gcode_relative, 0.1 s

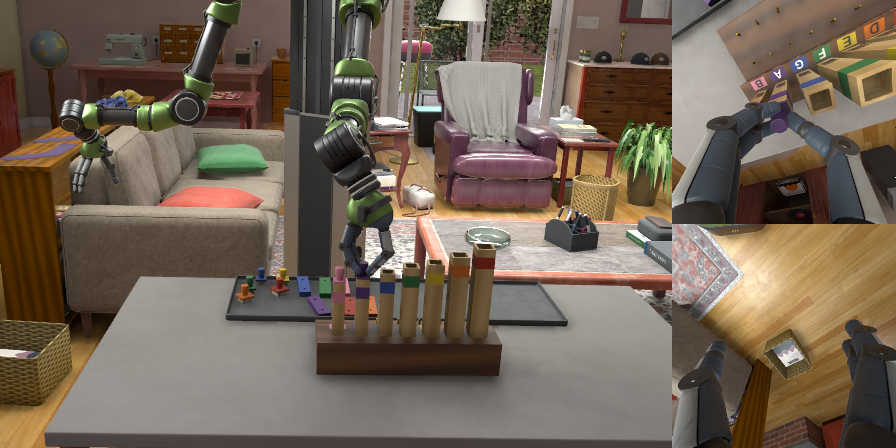R 272 -601 113, 0 0 -100, 100 0 0, 126, tips 0 -75 146, 12 74 147, -12 74 147. L 629 564 213, 0 -3 -100, -7 100 -3, 5, tips 0 10 144, 12 -12 146, -12 -12 146. Base. Camera 1791 1197 722, -81 -49 -31, -53 85 3

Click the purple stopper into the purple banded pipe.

T1 G91 G1 X0.6 Y0.1 Z-0.1
T2 G91 G1 X0.3 Y-0.4 Z5.1 A0.0 B0.0 C0.0 S0.0
